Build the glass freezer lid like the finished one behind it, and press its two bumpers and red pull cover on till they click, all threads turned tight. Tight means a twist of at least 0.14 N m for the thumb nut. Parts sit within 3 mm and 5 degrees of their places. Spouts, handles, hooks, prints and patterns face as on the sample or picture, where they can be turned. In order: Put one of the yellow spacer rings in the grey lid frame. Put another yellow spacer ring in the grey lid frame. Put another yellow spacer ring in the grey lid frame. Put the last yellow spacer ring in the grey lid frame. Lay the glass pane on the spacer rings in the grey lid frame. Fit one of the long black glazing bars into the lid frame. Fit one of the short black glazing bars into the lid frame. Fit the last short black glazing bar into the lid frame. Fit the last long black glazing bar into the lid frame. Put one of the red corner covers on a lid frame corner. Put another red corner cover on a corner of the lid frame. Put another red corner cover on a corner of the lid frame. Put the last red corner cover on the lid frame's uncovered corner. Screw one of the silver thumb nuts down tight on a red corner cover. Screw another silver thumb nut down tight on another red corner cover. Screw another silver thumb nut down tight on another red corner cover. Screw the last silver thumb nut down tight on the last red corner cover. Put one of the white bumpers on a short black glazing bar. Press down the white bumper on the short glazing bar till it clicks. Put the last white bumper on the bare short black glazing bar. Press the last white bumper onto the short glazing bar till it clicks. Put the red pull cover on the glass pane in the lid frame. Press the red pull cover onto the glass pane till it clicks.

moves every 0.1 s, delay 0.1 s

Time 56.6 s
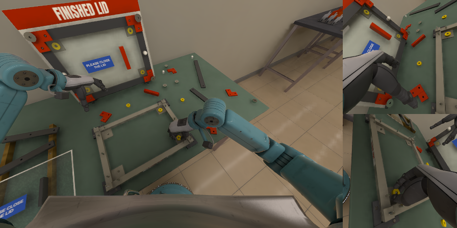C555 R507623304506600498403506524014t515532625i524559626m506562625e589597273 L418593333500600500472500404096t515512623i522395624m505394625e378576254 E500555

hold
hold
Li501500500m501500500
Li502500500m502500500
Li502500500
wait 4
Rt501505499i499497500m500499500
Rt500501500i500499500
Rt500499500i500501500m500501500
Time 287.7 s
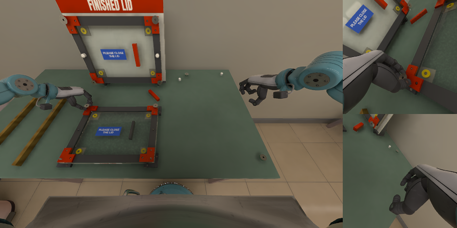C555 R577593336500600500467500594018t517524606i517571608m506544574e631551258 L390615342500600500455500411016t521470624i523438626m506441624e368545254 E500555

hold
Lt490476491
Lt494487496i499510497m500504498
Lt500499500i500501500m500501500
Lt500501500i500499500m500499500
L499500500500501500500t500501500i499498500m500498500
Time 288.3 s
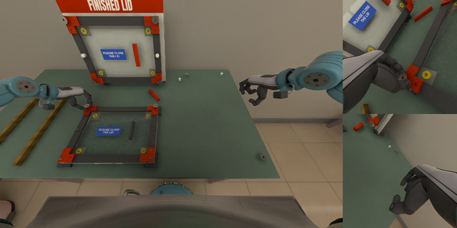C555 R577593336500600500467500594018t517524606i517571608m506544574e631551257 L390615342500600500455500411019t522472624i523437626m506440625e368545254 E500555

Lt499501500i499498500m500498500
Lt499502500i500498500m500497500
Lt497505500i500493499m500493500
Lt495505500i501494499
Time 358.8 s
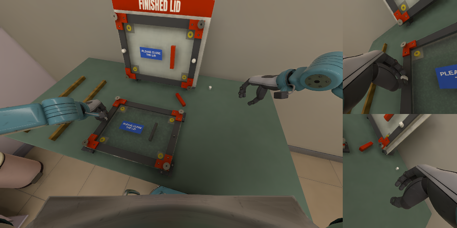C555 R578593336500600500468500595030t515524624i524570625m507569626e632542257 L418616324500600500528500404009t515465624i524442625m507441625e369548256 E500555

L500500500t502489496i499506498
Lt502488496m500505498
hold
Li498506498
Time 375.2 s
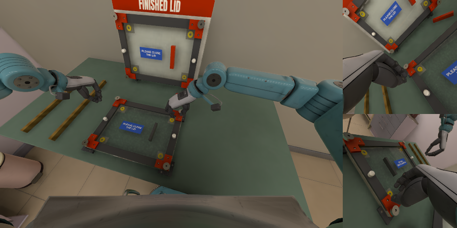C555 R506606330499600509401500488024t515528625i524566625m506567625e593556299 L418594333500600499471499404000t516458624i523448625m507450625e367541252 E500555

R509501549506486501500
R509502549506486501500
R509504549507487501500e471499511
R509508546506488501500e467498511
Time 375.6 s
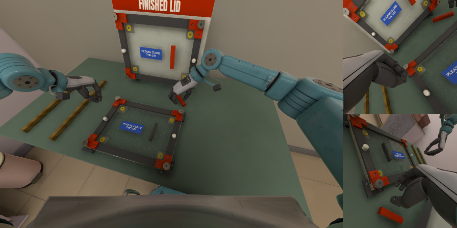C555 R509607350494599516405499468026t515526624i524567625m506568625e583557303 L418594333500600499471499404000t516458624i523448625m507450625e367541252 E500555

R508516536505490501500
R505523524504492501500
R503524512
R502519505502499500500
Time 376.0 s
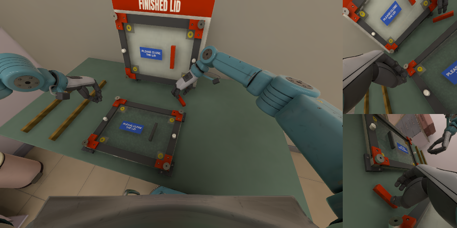C555 R510615361490598520410499457027t515526624i524567625m506568625e571559305 L418594333500600499471499404000t516458624i523448625m507450625e367541252 E500555

R501512501
hold
hold
hold
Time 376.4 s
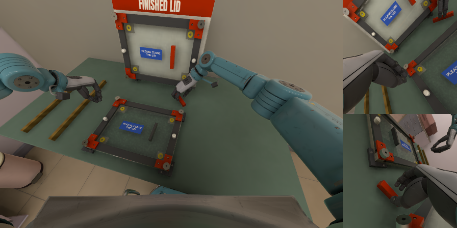C555 R510618362490597521410500457027t515526624i524567625m506568625e570561305 L418594333500600499471499404000t516458624i523448625m507450625e367541252 E500555

R500503501
R500506502501500500500
R499509501
R500510500
R500508500
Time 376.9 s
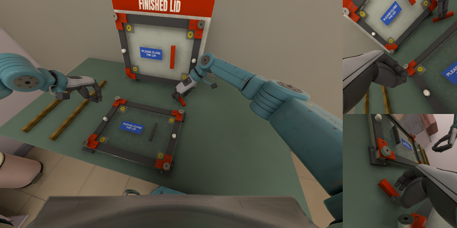C555 R510621362490597522410500457027t515526624i524567625m506568625e569562305 L418594333500600499471499404000t516458624i523448625m507450625e367541252 E500555

R500505500t500504500i500497500m500498500
R500503500t500506500i500495500m500496500
R500502500t500506500i500495500
Rt500505500i499495500m500496500
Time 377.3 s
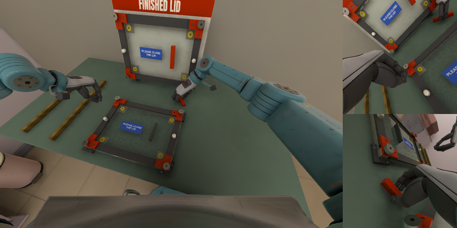C555 R510623362490597522410500457021t515529624i524565625m506566625e568563304 L418594333500600499471499404000t516458624i523448625m507450625e367541252 E500555

Rt500504500i499495500m500496500
Rt500499500i500499500m500496501
Rt500503499i500498499m500499500
Rt501510497i499496498m500498498
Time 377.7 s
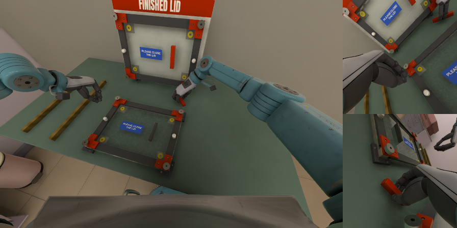C555 R510623362490597522410500457016t515531625i524561626m506561626e568563304 L418594333500600499471499404000t516458624i523448625m507450625e367541252 E500555

Rt502516495i499493498m500496497
Rt502517494i499492497m500494497
R500494500t502515495
R500483500500501500500
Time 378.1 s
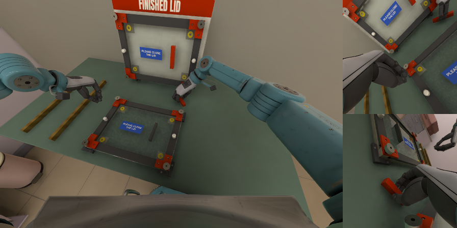C555 R510623362490597522410500457013t515534624i524561625m507562625e569563304 L418594333500600499471499404000t516458624i523448625m507450625e367541252 E500555

R497471497500505500500i498492498
R494463490500509500500e528484499
R488466480500512500500e532484497
R480477469500514500500
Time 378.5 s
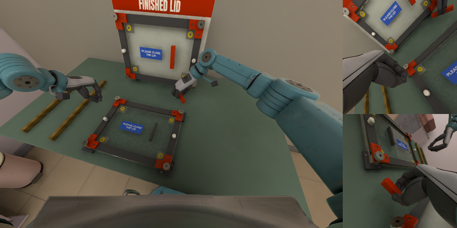C555 R509610359492597523406501466013t515534624i524561626m507562625e579557304 L418594333500600499471499404000t516458624i523448625m507450625e367541252 E500555

R474489461500514500500
R472496458500514501500
R473499458499514501500
R473500457499515501500
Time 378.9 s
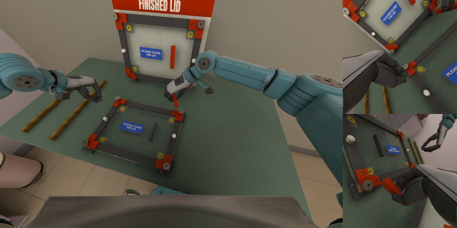C555 R499606343497597525401501486013t515534624i524561626m507562625e585555303 L418594333500600499471499404000t516458624i523448625m507450625e367541252 E500555

R472500457499515501500
R472500458499514501500
R473500459499514500500
R473501460500514500500
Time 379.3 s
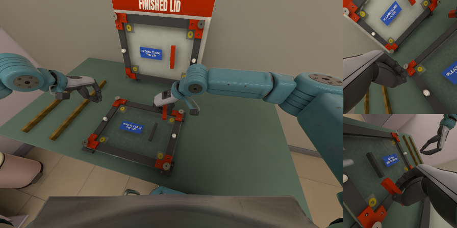C555 R489606328501597524400500504013t515534624i524561626m507562625e583555303 L418594333500600499471499404000t516458624i523448625m507450625e367541252 E500555

R475504463500512501500
R480508469500510501500e476512502
R486512479499506500500
R493515489
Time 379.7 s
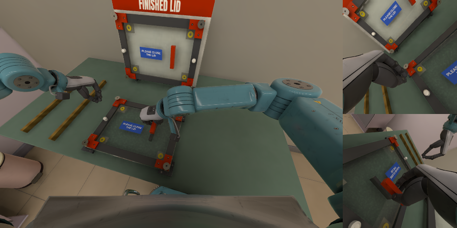C555 R479608311505597524402500522013t515534624i524561626m507562625e571561305 L418594333500600499471499404000t516458624i523448625m507450625e367541252 E500555

R498514496
R500508499500500500500
hold
hold
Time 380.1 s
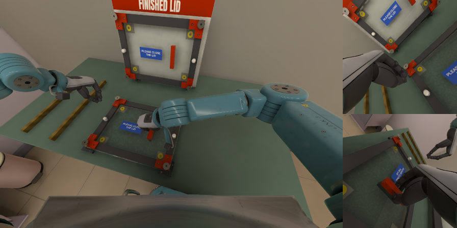C555 R478613309506597523403500523013t515534624i524561626m507562625e571563304 L418594333500600499471499404000t516458624i523448625m507450625e367541252 E500555

hold
R500500500499502502500
R500501499497503503500
R501503499498503502500
R501505500
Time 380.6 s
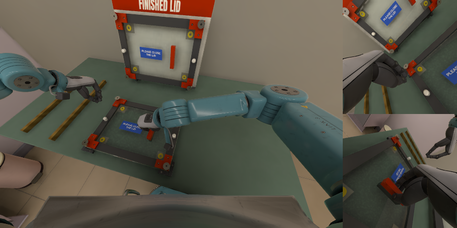C555 R478613308504598521403498526013t515534624i524561626m507562625e572565303 L418594333500600499471499404000t516458624i523448625m507450625e367541252 E500555

R500506500
R500506500
R500506500
R500506500
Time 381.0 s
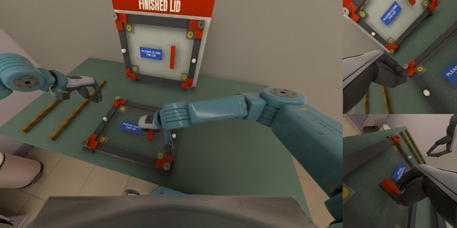C555 R478615308504598521404498527013t515534624i524561626m507562625e572566303 L418594333500600499471499404000t516458624i523448625m507450625e367541252 E500555

R500506500
R500506500
R500506500
R500500500
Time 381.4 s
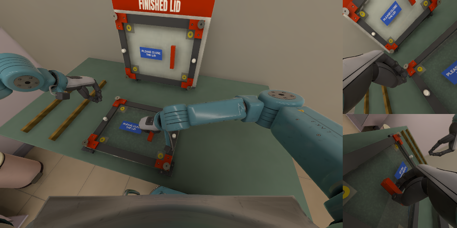C555 R478617309504598521404498527013t515534624i524561626m507562625e572568302 L418594333500600499471499404000t516458624i523448625m507450625e367541252 E500555

hold
hold
hold
hold
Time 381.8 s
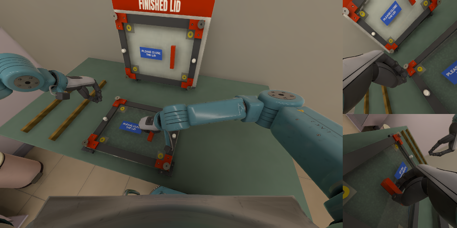C555 R478617309504598521404498527013t515534624i524561626m507562625e571567302 L418594333500600499471499404000t516458624i523448625m507450625e367541252 E500555

hold
Rt502511497i499493498m499495498
Rt501504499i500497499m500498499
Rt500499500i500501500m500501500
Rt500499500
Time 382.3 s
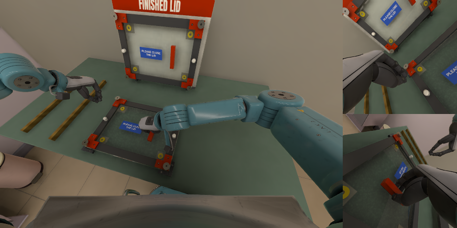C555 R478617309504598521404498527014t515533624i524561626m507562625e572567302 L418594333500600499471499404000t516458624i523448625m507450625e367541252 E500555

Rt500499500i500502500m500502500
Rt500498500i500503500m500503500
Rt500498500
Rt500498500i500502500m500501500
R500499500t500498500i500502500
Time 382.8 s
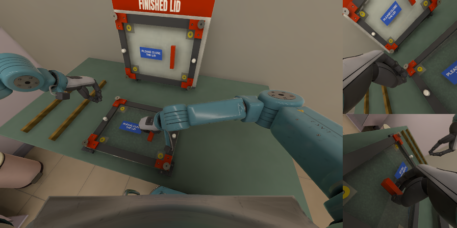C555 R478617309504598521404498527021t515530624i524565626m507566625e572567302 L418594333500600499471499404000t516458624i523448625m507450625e367541252 E500555

R500491500i500501500
R501482501499500501500
R501478502494500502500
R501480502488500502500m500500501
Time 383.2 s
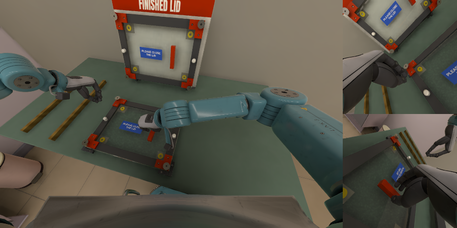C555 R478611309503598517404498527022t514528624i524566626m507566625e573564303 L418594333500600499471499404000t516458624i523448625m507450625e367541252 E500555

R500482503486499502500
R500484503487499503500
R500490502492500502500t501499500
R500496501
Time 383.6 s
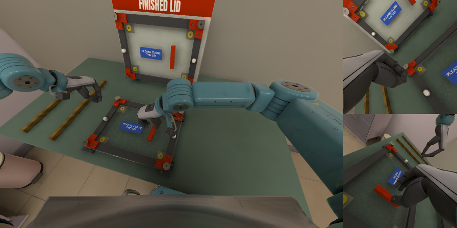C555 R478605309500600500403500526023t515528624i524566626m507566626e574561304 L418594333500600499471499404000t516458624i523448625m507450625e367541252 E500555

hold
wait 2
Rt500505500i500494500m500495500
hold
hold
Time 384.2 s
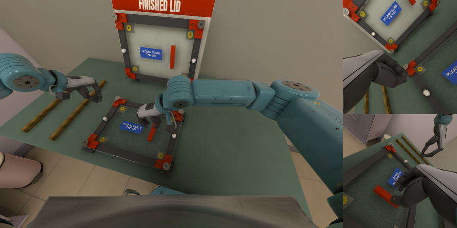C555 R478605309500600500404500526018t515530624i524563626m507563626e574560304 L418594333500600499471499404000t516458624i523448625m507450625e367541252 E500555

Ri500497499m500498499
R500503500t500506498i499496498m500496498
R500510500t500501500i500501500m500499500
R500515500i500502501m500501501
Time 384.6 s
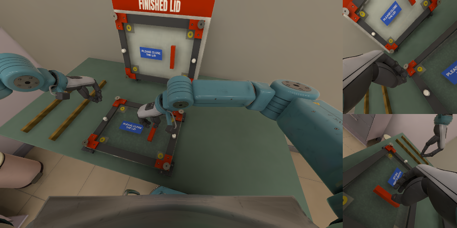C555 R478606309500600500404500526008t515535623i523558624m507559624e574562304 L418594333500600499471499404000t516458624i523448625m507450625e367541252 E500555

R500515500m500502501
R501511500
hold
R500501500
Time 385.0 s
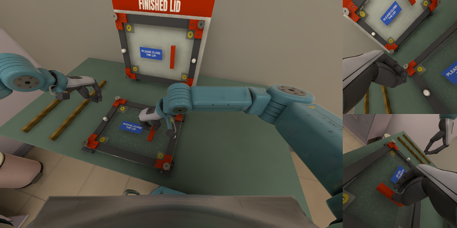C555 R478611309500600500404500526012t515533624i524560626m507560625e574564303 L418594333500600499471499404000t516458624i523448625m507450625e367541252 E500555

hold
hold
R500504500t500502500i500497500m500497500
R500507500t500505500i500494500m500494500
R500506500i500494500
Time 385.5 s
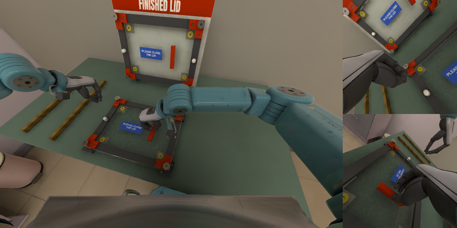C555 R478612309500600500404500526010t515534624i524559626m507559626e574565303 L418594333500600499471499404000t516458624i523448625m507450625e367541252 E500555

Rt500504500i500493499m500494499
Rt500504500i500495499m500495499
Rt500504500m500496500
Rt500504500
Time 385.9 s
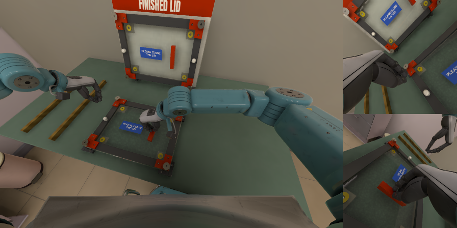C555 R478613309500600500404500526000t516539624i524551625m507552625e574565303 L418594333500600499471499404000t516458624i523448625m507450625e367541252 E500555

Rt500509497i499495499m499496498
Rt502523490i497488496m498489494
Rt503527486i496486494m498487492
Rt502518492i497491496m500491496
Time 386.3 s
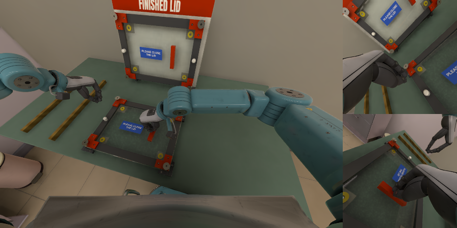C555 R478613309500600500404500526000t515545623i524549625m505548624e574565303 L418594333500600499471499404000t516458624i523448625m507450625e367541252 E500555

R500501500t501508497i497495498m501497499
R500504500t499499500i499499500m500501501
R500507500t499498500i500499500m499502501
R501509500t500506497i499496498m499498499
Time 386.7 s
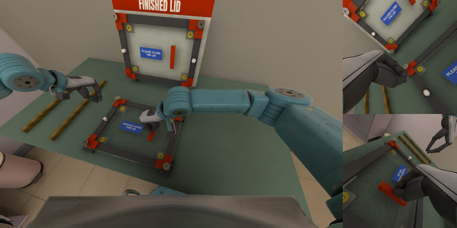C555 R478614309500600500404499526000t516544623i524550626m506548624e574566303 L418594333500600499471499404000t516458624i523448625m507450625e367541252 E500555

R501512500t502522490i496490495m499491495
R501515500499500499500t505535479i494483490m498484489
R503516500t506535479i494482490m499484489
R504517501
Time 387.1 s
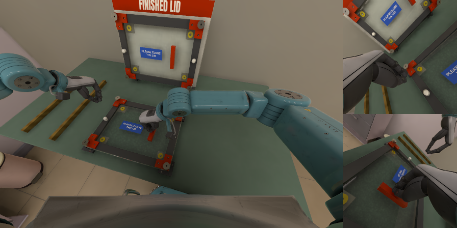C555 R477614309498600500403498526000t514547622i523547624m505547624e574566303 L418594333500600499471499404000t516458624i523448625m507450625e367541252 E500555

R505517501
R505518501i495484492
hold
hold
R505509501
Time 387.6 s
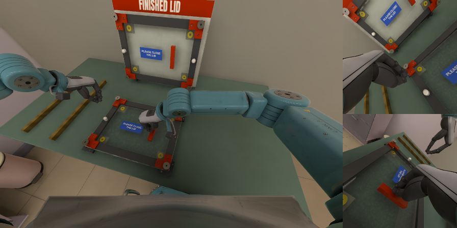C555 R476614309497600500403497526000t515548622i523546624m506547624e574567303 L418594333500600499471499404000t516458624i523448625m507450625e367541252 E500555

R505500501t504526485i497488494m498488492
R507488501500503498500t502519490i498491496m499491495
R510477503500506499500t502514492i500493497m498494497
R520469505500509499500t500503496i502500499m498504500
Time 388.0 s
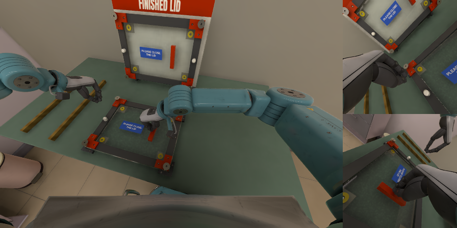C555 R479609309500600500405500530000t516549621i526548625m505547624e575564303 L418594333500600499471499404000t516458624i523448625m507450625e367541252 E500555

R531469508500512499500t498480502i501519503m499517503
R539470510500515499500t498465503i502531503m500529504
R540473510500515498500t498466503i502524502m500527503
R537477509500513498500i500516499m501518500e529482492
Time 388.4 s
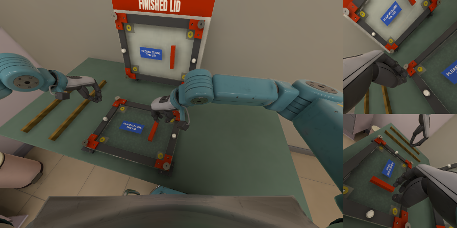C555 R494597313501600500412501548038t513520624i527574628m504573627e587557301 L418594333500600499471499404000t516458624i523448625m507450625e367541252 E500555

R532481508500511499500i498506499m502508499e525483492
R525485506500507499500t501498500i498503499
R518489505i498501499m501500499
R509494503499501500500t501501501i499500499
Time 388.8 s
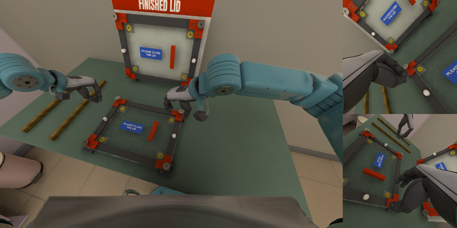C555 R505590316502600500418502557052t514513623i525580626m506580626e596552298 L418594333500600499471499404000t516458624i523448625m507450625e367541252 E500555

R503498501
R500500500500500500500t501501501i499499500
Ri499499500m501499500
hold
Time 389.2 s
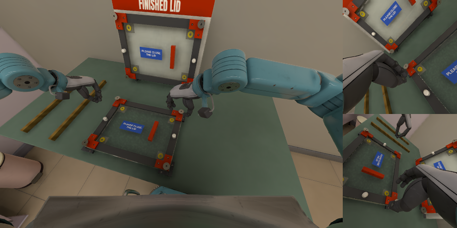C555 R506589317502600499418502558051t514514624i524579626m506580626e597551298 L418594333500600499471499404000t516458624i523448625m507450625e367541252 E500555

hold
hold
hold
hold
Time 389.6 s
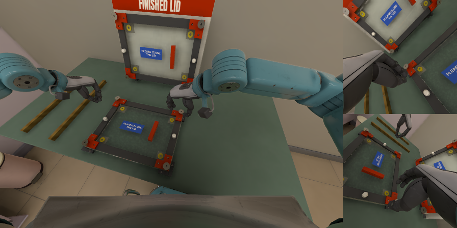C555 R506589317502600500418502558050t515514624i524579626m507579626e597551298 L418594333500600499471499404000t516458624i523448625m507450625e367541252 E500555

hold
hold
hold
hold
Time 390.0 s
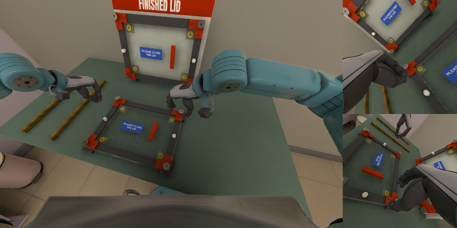C555 R506589317502600500418502558050t515514624i524579626m507579626e597551298 L418594333500600499471499404000t516458624i523448625m507450625e367541252 E500555

done
